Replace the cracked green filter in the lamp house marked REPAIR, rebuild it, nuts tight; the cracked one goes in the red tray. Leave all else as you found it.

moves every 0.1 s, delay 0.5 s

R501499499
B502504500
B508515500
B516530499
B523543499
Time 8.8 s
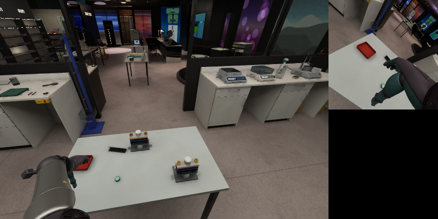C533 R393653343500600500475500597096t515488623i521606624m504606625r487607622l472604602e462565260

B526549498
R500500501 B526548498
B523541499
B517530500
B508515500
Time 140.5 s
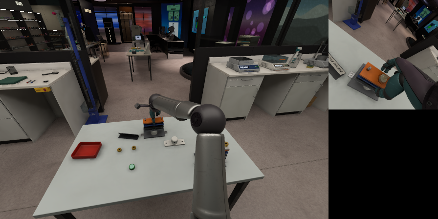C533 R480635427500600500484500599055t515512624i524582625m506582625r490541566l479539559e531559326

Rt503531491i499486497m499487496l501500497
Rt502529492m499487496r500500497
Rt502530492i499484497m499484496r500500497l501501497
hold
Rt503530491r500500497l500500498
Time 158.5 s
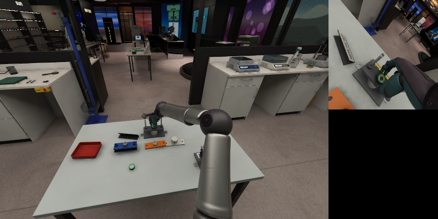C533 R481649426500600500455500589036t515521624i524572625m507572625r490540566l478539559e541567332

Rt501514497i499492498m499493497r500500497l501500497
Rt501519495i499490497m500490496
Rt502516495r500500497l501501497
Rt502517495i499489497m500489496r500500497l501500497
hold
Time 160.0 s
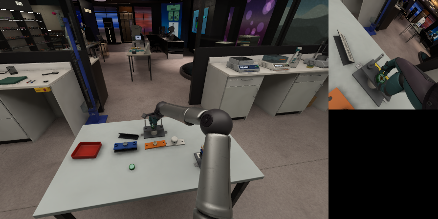C533 R481648426500600500455500589025t515528624i525567625m506569626r490540558l479540552e541567332

R491458496500499500500m500492497r500502499l500501500
R480462491500497500500
R464474485500495500500e487496498
R451486479500493500500e482499501
R443496477500492500500
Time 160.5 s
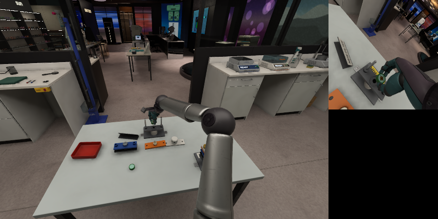C533 R481635426500600500455500589024t515528624i524567625m506566625r490542556l478541551e541563328

R440499475500492500500
R440499475500492500500
R440499475500492501500
R441500475500492501500
R440500475500492501500e470508506
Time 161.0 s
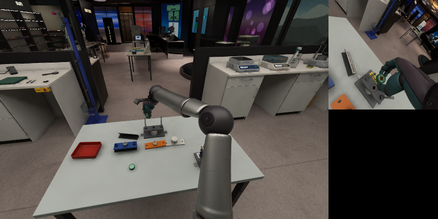C533 R468623421500600500450500586024t516528624i524567625m506566625r490543556l478542551e534561327

R440499475500492500500e468510506
R440499475500492500500e466512506
R441499475500492500500e463514504
R441499476500492500500e461516503
R441499476500492501500e460517502
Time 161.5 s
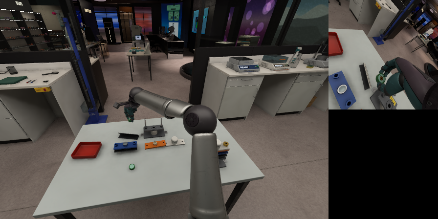C533 R442623411500600500440500580024t516528624i524567625m506566625r490543556l478542551e522562329

R441499475501492501500e458518501
R441499475501492501500
R441500475501492500500
R443507476500492500500
R447517478500493500500
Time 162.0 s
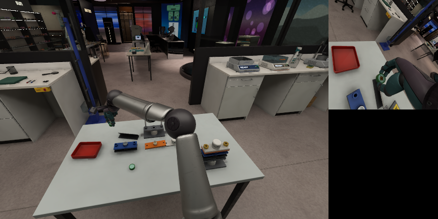C533 R415623401501600500430501572024t516528624i524567625m506566625r490543556l478542551e506568330

R459533483500495500500
R472546488500496501500
R487555493
R496556496
R501547499e501515510
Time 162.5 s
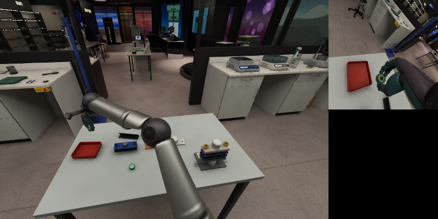C533 R392624392500600500423500564024t516528624i524567625m506566625r490543556l478542551e490576329

R501534499e500513507
R501519499e499509504
Re498505502
hold
hold
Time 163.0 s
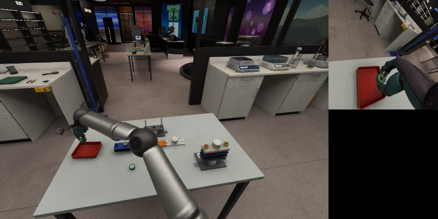C533 R380643387500600500419500559024t516528624i524567625m506566625r490543556l478542551e482586330

hold
hold
hold
hold
R502498500
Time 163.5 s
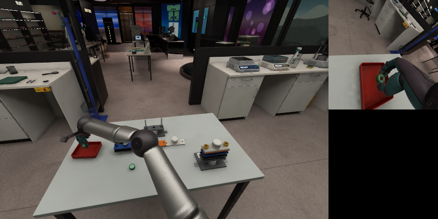C533 R380652387500600500420500559024t516528624i524567625m506566625r490543556l478542551e482589332

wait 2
R501507499
R501516499
R501523499
R501523499
R502518499
R502514499t501513496i498491498m500494498
Rt500505499i499497499m500498499
R501503499t500499500i500501500m500501500
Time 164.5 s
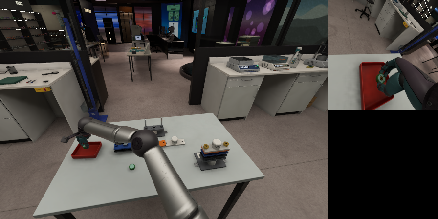C533 R380655387500600500419500559024t516528624i524567625m506566625r490543556l478542551e482590332

Rt500497500i501504500m500503500
Rt500495500i501505500m500505500
Rt500493500i500507500m500508500r500498504l500498504
Ri499504500m500506500l500499503
Rr500498507l501498506
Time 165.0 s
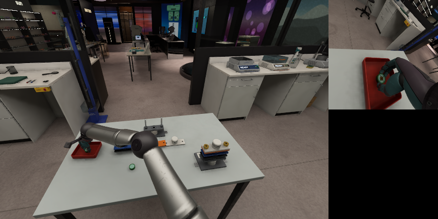C533 R380662387500600500420500559025t515527624i524567625m506566625r490543556l478542551e481592333

Rr500500504
Rr500500503l500500503
Rr500500502l500500502
Rr500500502l500499502
Rr500500502l501499502
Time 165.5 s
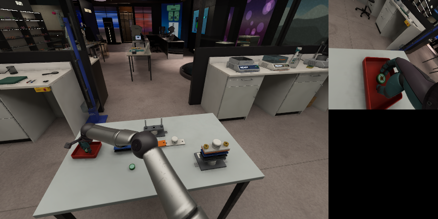C533 R380663387500600500420500559040t515519624i524575625m506575625r490541559l478541554e481592333

Rr500500502
R501497500
R501491499r500499501
R501481499
R501467499
R503458499
R514457495500503500500
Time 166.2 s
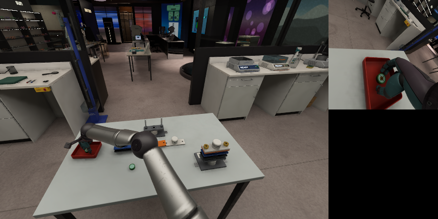C533 R380663387500600500420500559041t515518624i524575625m506575625r490541565l479539559e481592333

R528463490500506500500e525461494
R544476484500510500500e537450491
R554488480500512500500e541447486
R560497477500514499500e539448479
R562500477500514499500
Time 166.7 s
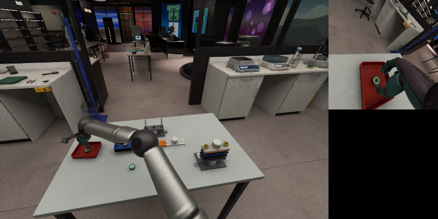C533 R381650387500600500420500560042t515518624i524575625m506575625r490540566l479539559e483586331

R562500477500514499500
R562500477499514500500
R561500477499514500500
R562500477500514500500
R561499477500514499500
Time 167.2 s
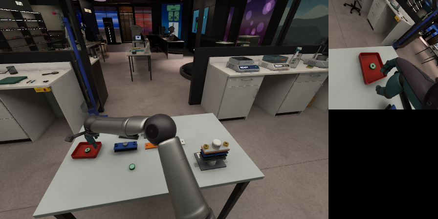C533 R399644380500600500430499572042t515518624i524575625m506575625r490540566l479539559e496568326

R561499477500514499500
R561499477499514499500
R560501478499514500500
R552511481500512500500
R541522485500509500500
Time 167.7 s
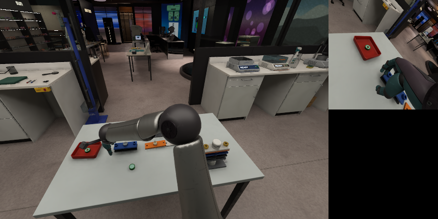C533 R428644369500600501448499586042t515518624i524575625m506575625r490540566l479539559e510547307

R525528490500505499500e495500499
R512526495
R504517498
R501508499
hold
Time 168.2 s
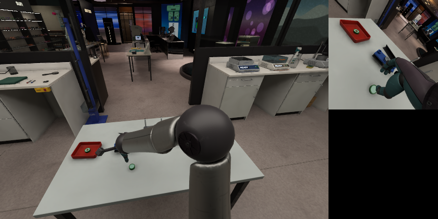C533 R450646361500600501465499594042t515518624i524575625m506575625r490540566l479539559e516540293

hold
hold
R501506498
R501513498500501501500
R501519498
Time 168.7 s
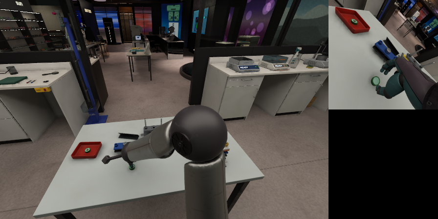C533 R454655360500600500467500595042t515518624i524575625m506575625r490540566l479539559e514540294

R501519499
R501516499500500500500
R501512499
hold
hold
hold
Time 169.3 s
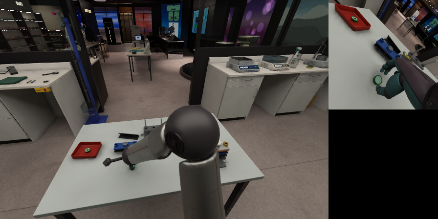C533 R454659359500600500468500595042t515518624i524575625m506575625r490540566l479539559e511541295

Rt500505500i500495500m500495500
Rt500502500i500497500m500497500
Rt500506500r500500499
Rt500503500i500496500m500496500r499500500
Rt500508500r500500501
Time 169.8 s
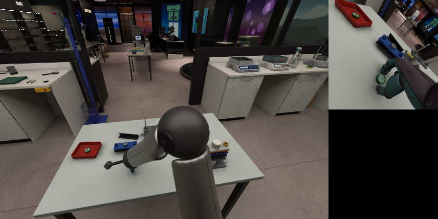C533 R454664359500600500468500595042t515518624i524575625m506575625r490540566l479539559e508543297

Rt500503500i500496500m500496500r500500501
Rt500503500i500496500m500496500
Rt500497500i500501500m500498500
Rt500507498i499497499m500498499r500500499
Rt501515496i499494498m500495498r500500497l500500498
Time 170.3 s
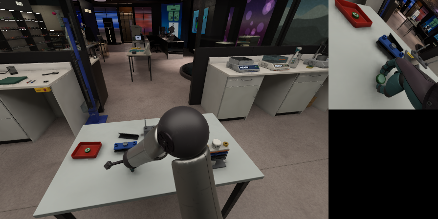C533 R454664359500600500468500595030t515525624i524569625m506569625r490540566l479539559e508543297

Rt502521494i499491498m500493497l501500497
Ri499491498m500492497r500500497
Ri499490498r500500497l501501497
Rt501517495m500491497r500500497
Rr500500497l500500498
Rr500500497l500500498
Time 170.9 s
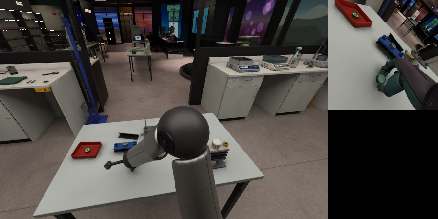C533 R454664359500600500468500595025t515528623i524568625m506567625r490540564l479539558e508543297

R501498499
R501491499r500501497l500501498
R501481499
R501467500
R501456500r500501499l500501499
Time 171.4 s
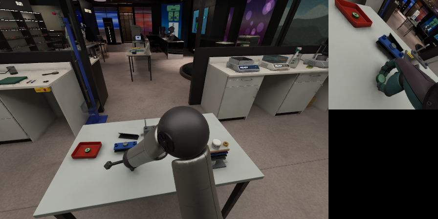C533 R454663359500600500468500595024t515528624i524567625m506567625r490540560l479540554e508543297

R501447499
R501442499
R501440498r499501499
R502441501
R505447509499499500500
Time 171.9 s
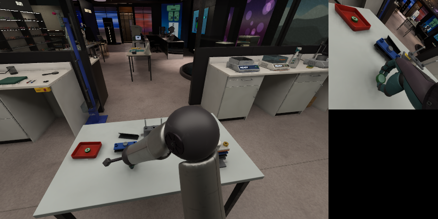C533 R454656359500600500468500595024t515528624i524567625m506567625r490541557l479541552e511541295

R510457522499498500500
R516472538500497500500
R521487551500497500500
R524496558500497500500
R525500560500496500500e509512542
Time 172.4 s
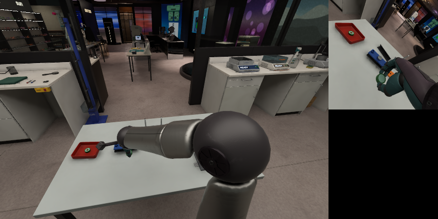C533 R455630360500600500468500595024t515528624i524567625m506567625r490542556l478541551e523536281

R526500560
R526499560501496500500
R525499560501496500500
R525499560501496500500t503517495i498490497r500501499
R525500560500497500500
